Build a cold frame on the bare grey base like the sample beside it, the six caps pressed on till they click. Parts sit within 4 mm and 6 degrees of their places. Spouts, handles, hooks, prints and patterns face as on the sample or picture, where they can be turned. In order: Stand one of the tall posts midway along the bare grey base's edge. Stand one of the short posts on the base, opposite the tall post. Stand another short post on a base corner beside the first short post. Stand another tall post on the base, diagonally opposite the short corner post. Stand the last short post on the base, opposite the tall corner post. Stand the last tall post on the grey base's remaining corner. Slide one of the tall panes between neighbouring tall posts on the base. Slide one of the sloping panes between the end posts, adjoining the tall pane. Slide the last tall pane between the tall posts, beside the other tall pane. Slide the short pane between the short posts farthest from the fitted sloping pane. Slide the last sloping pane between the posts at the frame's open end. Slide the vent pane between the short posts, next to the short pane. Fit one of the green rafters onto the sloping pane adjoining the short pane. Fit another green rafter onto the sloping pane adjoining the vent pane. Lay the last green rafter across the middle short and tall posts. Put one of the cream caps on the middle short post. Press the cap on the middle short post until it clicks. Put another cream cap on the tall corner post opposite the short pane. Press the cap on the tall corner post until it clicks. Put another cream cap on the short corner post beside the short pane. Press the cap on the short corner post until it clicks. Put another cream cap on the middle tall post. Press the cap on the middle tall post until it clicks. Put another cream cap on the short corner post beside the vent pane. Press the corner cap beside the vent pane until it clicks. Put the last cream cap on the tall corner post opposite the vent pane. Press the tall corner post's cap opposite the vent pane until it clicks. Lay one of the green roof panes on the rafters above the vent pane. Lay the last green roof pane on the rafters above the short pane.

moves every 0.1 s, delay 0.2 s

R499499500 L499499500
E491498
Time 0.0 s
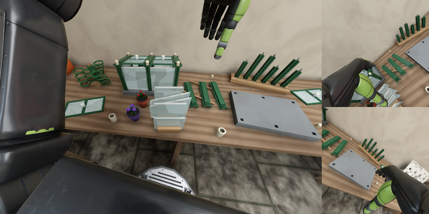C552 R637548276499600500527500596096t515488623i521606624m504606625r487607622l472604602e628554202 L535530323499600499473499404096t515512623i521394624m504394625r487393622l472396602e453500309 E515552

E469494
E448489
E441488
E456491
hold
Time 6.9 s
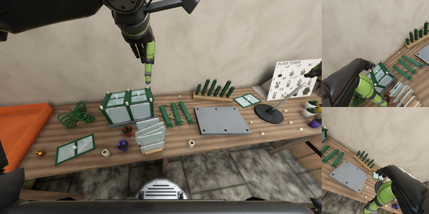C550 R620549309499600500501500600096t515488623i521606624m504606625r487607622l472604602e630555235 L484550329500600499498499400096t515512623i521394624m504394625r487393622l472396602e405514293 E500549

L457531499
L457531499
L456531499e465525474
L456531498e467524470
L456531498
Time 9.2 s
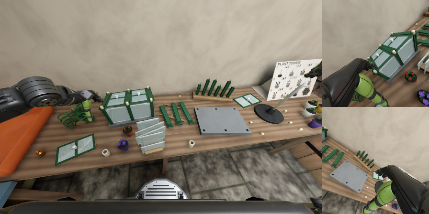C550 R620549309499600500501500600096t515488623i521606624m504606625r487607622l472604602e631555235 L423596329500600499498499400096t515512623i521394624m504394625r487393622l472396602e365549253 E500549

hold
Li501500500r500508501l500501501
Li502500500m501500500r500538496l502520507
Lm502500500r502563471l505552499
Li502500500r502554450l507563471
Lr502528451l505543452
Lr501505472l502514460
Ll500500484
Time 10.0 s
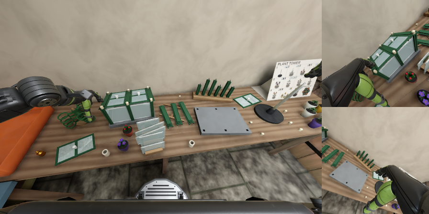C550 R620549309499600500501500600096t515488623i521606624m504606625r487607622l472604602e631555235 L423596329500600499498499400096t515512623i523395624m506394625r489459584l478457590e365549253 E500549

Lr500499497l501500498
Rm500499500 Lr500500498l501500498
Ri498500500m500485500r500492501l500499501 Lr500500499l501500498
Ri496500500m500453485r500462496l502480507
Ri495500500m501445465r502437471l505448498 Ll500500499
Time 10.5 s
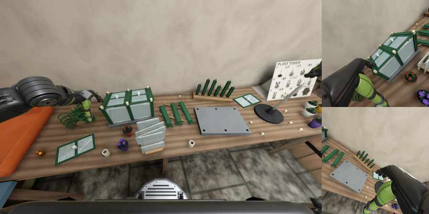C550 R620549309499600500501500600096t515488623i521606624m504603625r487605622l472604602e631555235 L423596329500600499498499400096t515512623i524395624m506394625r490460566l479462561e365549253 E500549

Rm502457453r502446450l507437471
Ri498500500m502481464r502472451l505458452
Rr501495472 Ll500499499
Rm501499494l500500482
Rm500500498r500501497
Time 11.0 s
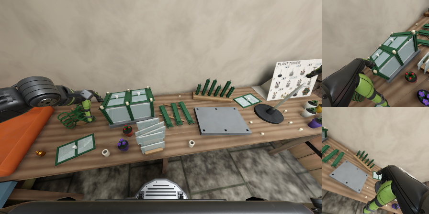C550 R620549309499600500501500600071t515488623i516605624m506544576r490540569l478538565e631555235 L423596329500600499498499400096t515512623i524395624m506394625r490460566l479461560e365549253 E500549

Rr500500498l501500498 B500498501
B502492502
B504483504
B506473506
B508465509
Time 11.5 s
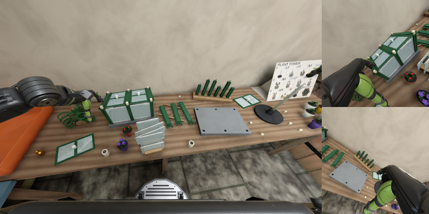C549 R621548309500600500501500600072t515488623i516605624m506544575r490540566l479539560e633555236 L423596329500600499498499400096t515512623i524395624m506394625r490460566l478461560e367549253 E500549

B510458510
B512452512
B513447513
B513444514
B514442514
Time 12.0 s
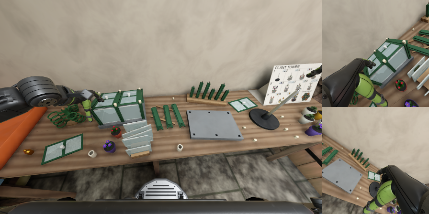C549 R620549309499600500501500600072t515488623i516605624m506544575r490540566l479539560e631555236 L423596329500600499498499400096t515512623i524395624m506394625r490460566l478461560e365549253 E500549

B514441515
B514442515
B514443514
B513446513
B511451512
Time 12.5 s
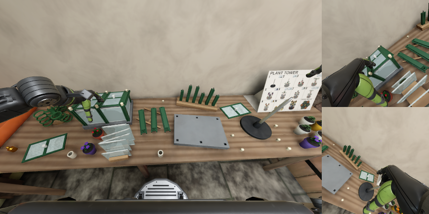C550 R620549309499600500501500600072t515488623i516605624m506544575r490540566l479539560e630555236 L422596329500600499498499400096t515512623i524395624m506394625r490460566l478461560e364549253 E500549

B510456511
B509463509
B507471508
B504480505
L497500499 B502488503
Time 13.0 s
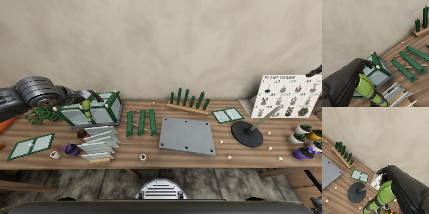C550 R620549309499600500501500600072t515488623i516605624m506544575r490540566l479539560e629555235 L422596329499600499498499400096t515512623i524395624m506394625r490460566l478461560e363549252 E500549

hold
hold
hold
hold
hold
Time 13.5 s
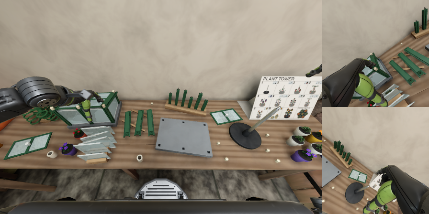C549 R620548309500600500501500600072t515488623i516605624m506544575r490540566l479539560e631555236 L422596329500600499498499400096t515512623i524395624m506394625r490460566l478461560e365549253 E500549

hold
hold
hold
hold
hold
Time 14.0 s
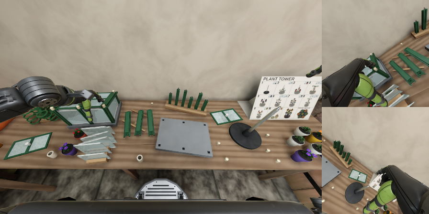C550 R620549309499600500501500600072t515488623i516605624m506544575r490540566l479539560e631555235 L423596329500600499498499400096t515512623i524395624m506394625r490460566l478461560e365549253 E500549

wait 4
R500499499
hold
hold
hold
R495504505t500511501i500489501 Lt500489501i500515501m500512500
R490509511500501500500
R484514518500502500500t500513501i500486501 Lt500487501i500513500m500512500
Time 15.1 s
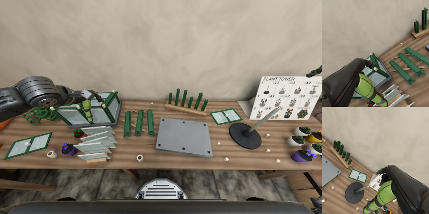C550 R620549309499600500501500600071t515488623i516605624m506544575r490540566l479539560e631555235 L423596329500600499498499400096t515512623i524395624m506394625r490460566l478461560e365549253 E500549

R478518524500503500500t500512500i500487500 Lt500488500i500510500m500512500
R473522529500503500500t500513500i499487500 Lt500487500i500512500m500512500
R470524533501504500500t500512500i500488500 Lt500488500i500512500m500512500
R469526534501504500500t500512500i500494500 Lt500489500i500512500m500512500
R468527534501504500500t500509500i500495500 Lt500489500i500512500m500512500
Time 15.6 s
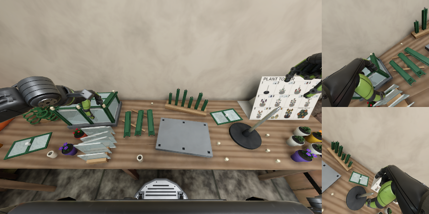C550 R610559322500600499506501600039t515509624i515583625m506544575r490540566l479539560e630542235 L423596329500600499498499400060t515491624i524419626m506415625r490460566l478461560e365549253 E500549

R468527535501504500500t500502500i500496500 Lt500490500i500512500m500512500
R468527535501503501500t500502500 Lt500491500i500512500m500512500
R468527535501503501500t500502500i500496500l500500499 Lt500490500i500506500m500511500
R468527534501504501500t501513498i501487498m500500497r500501498l500500498 Lt500490500i500505500m500505500
R468527534501504501500t500504499i500496499m500500499r500501500l500500499e474486547 Lt500499500
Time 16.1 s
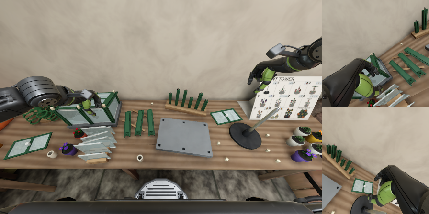C550 R594574341500600499514501599027t515518624i515575625m506543574r490540566l479539560e621518251 L423596329500600499498499400026t515476625i524437626m506434626r490460566l478461560e365549253 E500549

R468527533501504500500t500498500i500503500m500500501r500500501l500500501 Lt501492497i499506498m500505498r500500499l500500499
R469527533501504500500i499507501m500500502l500500501 Lt500497500i500501500m500502500r501500500l501500500
R469527533501503501500 Lt501490498i499504499m500504499r500500499l501500499
R468528533501503501500e471513544 Lt501484495i499507498m500506497r500500497l501500497
R470528532501504500500e472521542 Lt499502500i500499500m501500500r499500500l500500501
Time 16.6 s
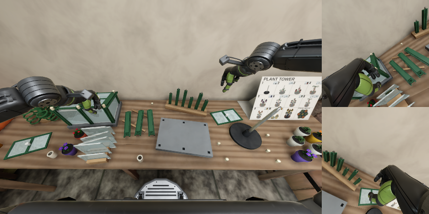C550 R578589360500600499521501598023t515520624i515574625m506543574r490540566l478539560e605513276 L423596329500600499498499400011t516467624i524441625m506440625r490460566l479461559e365549253 E500549

R474529529501504500500e472521536 Lt499506502i501495501r500500501l500500501
R478527524501504501500e476523530 Lm500496502
R485521515e487522520
R494514507501502500500e495517511
R499506502e499510505
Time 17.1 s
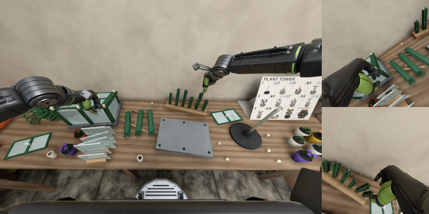C550 R565605376500600499527501596024t515519624i515574625m506543574r490540566l478539560e593524294 L423596328500600499498499400011t515466624i524440625m506440625r490460566l479461559e365549252 E500549

hold
hold
hold
hold
hold
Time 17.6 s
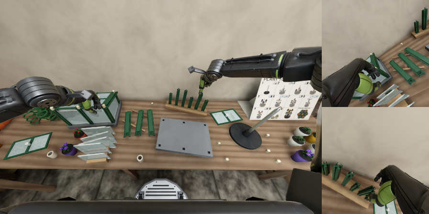C550 R564608377500600500529500596024t515519624i515574625m506543574r490540566l478539560e593527295 L423596328500600499498499400012t515467624i524439625m506440625r490460566l479461559e365549252 E500549

R501499499
R502499499 L502499499
hold
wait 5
R500495494500498500500
R500490488501495500500
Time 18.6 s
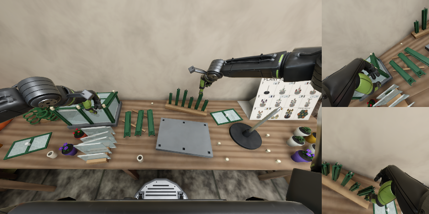C550 R564608377500600500529500596024t515519624i515574625m506543574r490540566l478539560e593527295 L423596328500600499498499400012t515467624i524439625m506440625r490460566l479461559e365549253 E500549

R501482480501492500500
R501476472500489500500 L501498498
R500471466500487500500
R500468463500485500500
R500467462499484500500
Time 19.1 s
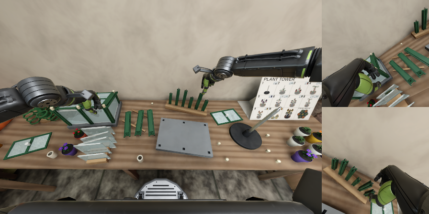C550 R563598366500600501512499599024t515519624i515574625m506543574r490540566l478539560e602521284 L423596328500600499498499400012t515467624i524439625m506440625r490460566l479461559e365549252 E500549

R500467462499484500500
R500467461500484500500
R500468462500484500500
R500471465499485500500
R500474469499487500500
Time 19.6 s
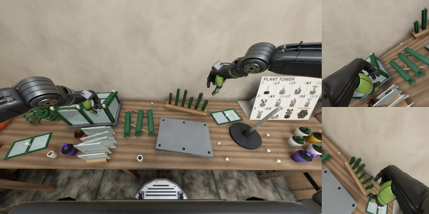C550 R562580345500600501482499598024t515519624i515574625m506543574r490540566l478539560e616518264 L423596329500600499498499400012t515467624i524439625m506440625r490460566l479461559e365549253 E500549

R500480477499491500500e511509484
R500488486499495500500e506506492
R500495493499497500500
hold
R500499499
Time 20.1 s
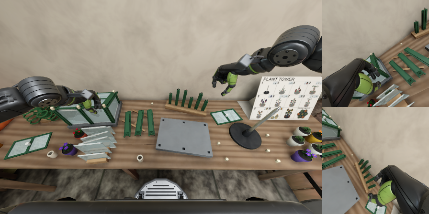C550 R561572335500600500467500594024t515519624i515574625m506543574r490540566l478539560e621521256 L423596329500600499498499400012t515467624i524439625m506440625r490460566l479461559e365549253 E500549

hold
hold
R502498499
R505498499500502500500
R509498499501503500500
R514497499501504500500
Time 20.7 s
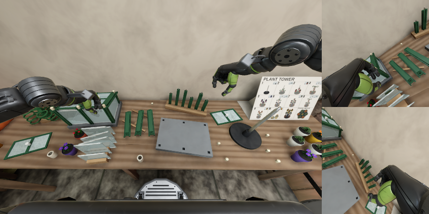C550 R561572335500600500467500594024t515519624i515574625m506543574r490540566l478539560e621521256 L423596329500600499498499400012t515467624i524439625m506440625r490460566l479461559e365549253 E500549

R519496498501506500500e504502489
R523496497501507500500e505502486
R525496496501508500500e506505485
R528496496501509500500e507508484
R530497494501510501500e507511483
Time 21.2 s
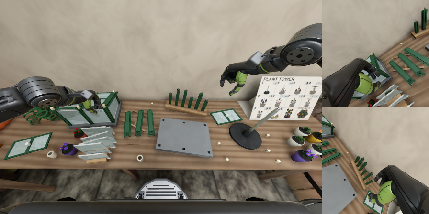C550 R571571334499600501477498597024t515519624i515574625m506543574r490540566l478539560e624523249 L423596329500600499498499400012t515467624i524439625m506440625r490460566l479461559e365549253 E500549

R531499493500511502500e508514482
R530501492500511502500e508517483
R529502492500511503500e508519483
R526505491500510504500e507522485
R522508491499510504500e507527488
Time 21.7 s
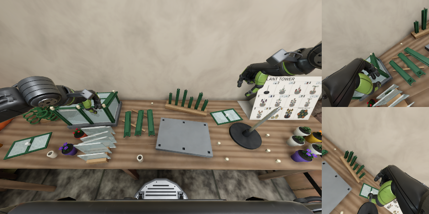C550 R587570331496600503497497600024t515519624i515574625m506543574r490540566l478539560e628532239 L423596329500600499498499400012t515467624i524439625m506440625r490460566l479461559e365549253 E500549

R518510493499509505500e505527492
R513512495499508506500e504528494
R506513496498506506500e503530500
R500513499498505506500e501530505
R495513502498504506500e499530511
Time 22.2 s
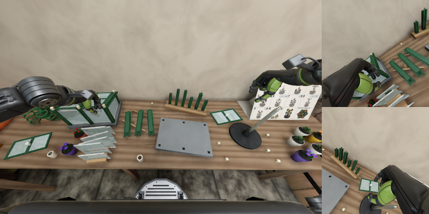C550 R595577328486599503513499599024t515519624i515574625m506543574r490540566l478539560e631549235 L423596329500600499498499400012t515467624i524439625m506440625r490460566l479461559e365549253 E500549

R488512504498502505500e497529516
R482510507498499504500e496527519
R477508509498498504500e493524525
R473505510498497503500e491520529
R470501511499496501500e490516531
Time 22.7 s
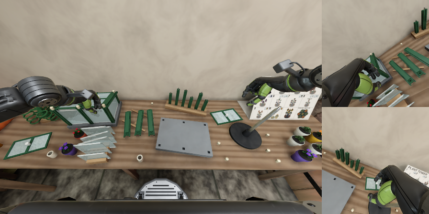C550 R589583331476597499516505599024t515519624i515574625m506543574r490540566l478539560e629564245 L423596329500600499498499400012t515467624i524439625m506440625r490460566l479461559e365549253 E500549

R468498511500496499500e489510532
R467495510500495498500e487505534
R467492509500495497500e486501534
R469490509501495496500e486498532
R471489508501497495500e486494530
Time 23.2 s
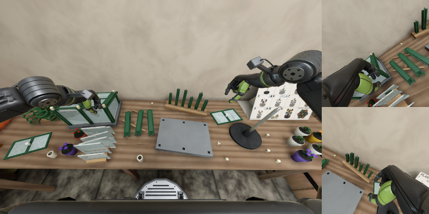C550 R571583337477597495508507599024t515519624i515574625m506543574r490540566l478539560e623569263 L423596329500600499498499400012t515467624i524439625m506440625r490460566l479461559e365549253 E500549

R476489506501499494500e486491528
R480489506501501494500e488487524
R486490505501503494500e488487521
R491489504501506494500e489487518
R494490504501507494500e491487515
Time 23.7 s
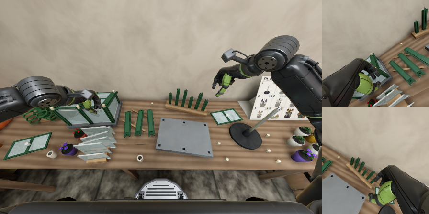C550 R558577342488599496506505600024t515519624i515574625m506543574r490540566l478539560e616563277 L423596329500600499498499400012t515467624i524439625m506440625r490460566l479461559e365549253 E500549

R496491504502507495500e492488512
R498492502502507496500e494490509
R500493501501506496500e494491508
R500495501501505497500e494493507
R500495501501503499500e498496503
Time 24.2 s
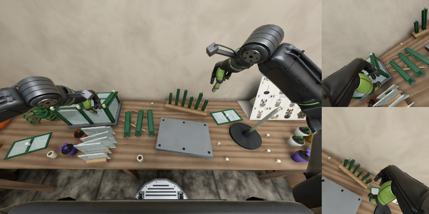C550 R556573344498600499519501598024t515519624i515574625m506543574r490540566l478539560e612557283 L423596328500600499498499400012t515467624i524439625m506440625r490460566l479461559e365549253 E500549

R501498500501501499500e499497501
Re500498500
R501499499500500500500
hold
hold
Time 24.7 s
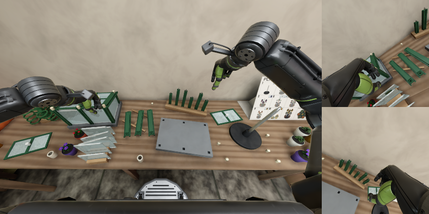C550 R556572345501600501523499597024t515519624i515574625m506543574r490540566l478539560e611556284 L423596329500600499498499400012t515467624i524439625m506440625r490460566l479461559e365549253 E500549

R501503503
R503509509
R505519519
R506527527
R508532533
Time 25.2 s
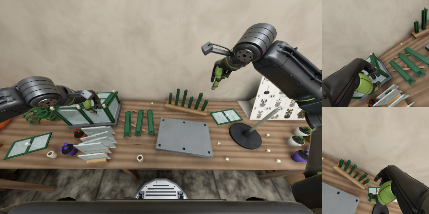C550 R557575348500600500523500597024t515519624i515574625m506543574r490540566l478539560e611558285 L423596329500600499498499400012t515467624i524439625m506440625r490460566l479461559e365549253 E500549

R509534535
R509535536
R508536535501501500500
R508536531
R507533525
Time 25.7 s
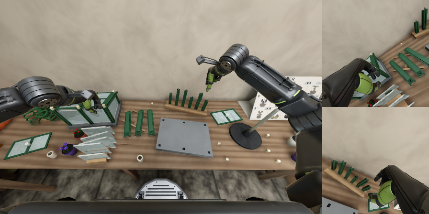C550 R561593367501600500523500597024t515519624i515574625m506543574r490540566l478539560e606566288 L423596328500600499498499400012t515467624i524439625m506440625r490460566l479461559e365549253 E500549

R504525516
R502516507
R502507502
R501502499
hold
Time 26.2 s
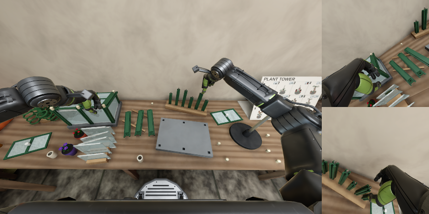C550 R564608377501600500523500597024t515519624i515574625m506543574r490540566l478539560e602571290 L423596328500600499498499400012t515467624i524439625m506440625r490460566l479461559e365549252 E500549

hold
hold
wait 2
R501503500500499500500
R502508501500498500500
R501514501e500503499
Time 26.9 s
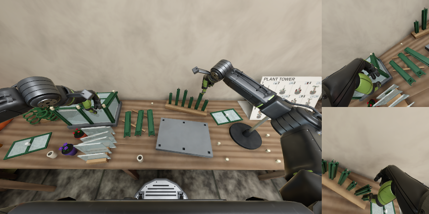C550 R564609378501600501523499597024t515519624i515574625m506543574r490540566l478539560e603571290 L423596328500600499498499400012t515467624i524439625m506440625r490460566l479461559e365549253 E500549

R500517500
R501516499
R501513499
R501510499
R500507499
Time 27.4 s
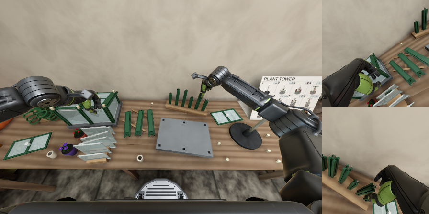C550 R564617378501600500522500598024t515519624i515574625m506543574r490540566l478539560e602574289 L423596328500600499498499400012t515467624i524439625m506440625r490460566l479461559e365549252 E500549

R500504499
hold
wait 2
Rt500505500i500496500
hold
Rt500505500i500496500
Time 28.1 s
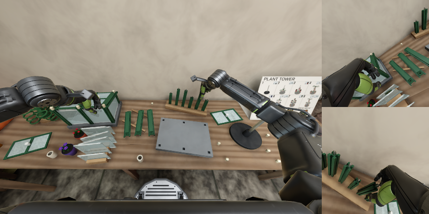C550 R564619378501600500522499598024t515519624i515574625m506543574r490540566l478539560e602575289 L423596328500600499498499400012t515467624i524439625m506440625r490460566l479461559e365549253 E500549

Rt500504500i500496500
Rt500504500i500496500
Ri500496500
Rt500504500i500495500
Rt500504500i500495500
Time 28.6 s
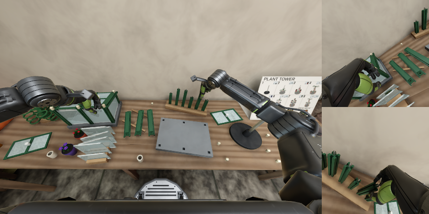C550 R564619378501600500522499598014t515526624i515568625m506543574r490540566l478539560e602575289 L423596328500600499498499400012t515467624i524439625m506440625r490460566l479461559e365549253 E500549

Ri500495500
Rt499504500i500495500
Rt499504500i500495500
Rt500504499i500495499r500500499
Rt502511496i502489496m500500497r500500497l501501498
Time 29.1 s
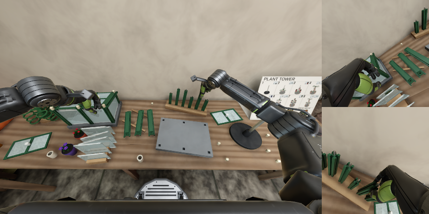C550 R564619378501600500522499598007t515530625i515562626m506543574r490540566l478539560e602575289 L423596328500600499498499400012t515467624i524439625m506440625r490460566l479461559e365549253 E500549

Rt502519493i503482492
Rt502520493i503482493m500500497r500500497l501501497
Rt502520493i503482493m500500497r500500497
Rm500500497l500500498
Rm500500497r500500497l500500498
